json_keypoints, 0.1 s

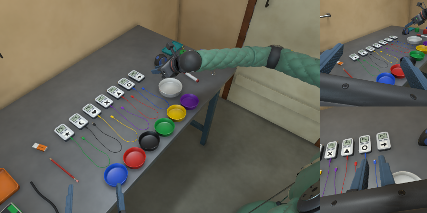R 866 133 155, 78 21 -59, 26 -97 0, 20. L 499 634 264, 88 -47 -7, -47 -82 -34, 110. Camera 207 656 869, 50 -42 -76, -64 -77 -1
{"right": {"points": [772.3, 107.9, 225.7, 860.7, 152.5, 155.1, 871.0, 114.3, 154.9]}, "left": {"points": [393.6, 690.7, 272.6, 468.9, 581.0, 241.9, 529.4, 687.2, 286.2]}}

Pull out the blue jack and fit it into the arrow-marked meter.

{"right": {"points": [799.4, 135.7, 195.4, 885.8, 173.5, 118.7, 893.7, 134.7, 118.7]}, "left": {"points": [393.7, 690.8, 272.2, 469.0, 581.1, 241.4, 529.4, 687.3, 286.0]}}
